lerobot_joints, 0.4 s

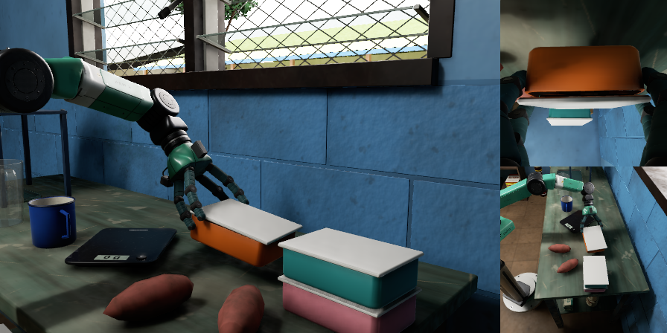R joints 54 62 46 -41 75 10, 317 -635 111, -50 -40 -77, 62 -79 0, 113, tips 18 -63 148, 18 66 149, -18 68 148, -18 -67 149. Torso joints 834. Camera -551 -446 335, 95 -28 -15, -29 -96 0
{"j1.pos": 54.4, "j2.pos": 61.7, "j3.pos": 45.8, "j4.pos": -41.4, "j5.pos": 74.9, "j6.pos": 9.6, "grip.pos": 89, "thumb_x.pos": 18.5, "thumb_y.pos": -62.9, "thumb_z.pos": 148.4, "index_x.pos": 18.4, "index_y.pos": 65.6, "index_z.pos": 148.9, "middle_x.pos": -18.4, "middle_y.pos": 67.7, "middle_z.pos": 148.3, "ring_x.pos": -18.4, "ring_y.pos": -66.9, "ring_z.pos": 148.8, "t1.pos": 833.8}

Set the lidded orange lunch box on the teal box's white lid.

{"j1.pos": 54.4, "j2.pos": 61.8, "j3.pos": 46.2, "j4.pos": -42.2, "j5.pos": 74.7, "j6.pos": 10.2, "grip.pos": 77, "thumb_x.pos": 18.4, "thumb_y.pos": -32.7, "thumb_z.pos": 149.8, "index_x.pos": 18.4, "index_y.pos": 23.9, "index_z.pos": 151.8, "middle_x.pos": -18.4, "middle_y.pos": 23.5, "middle_z.pos": 151.0, "ring_x.pos": -18.4, "ring_y.pos": -22.8, "ring_z.pos": 151.3, "t1.pos": 833.8}
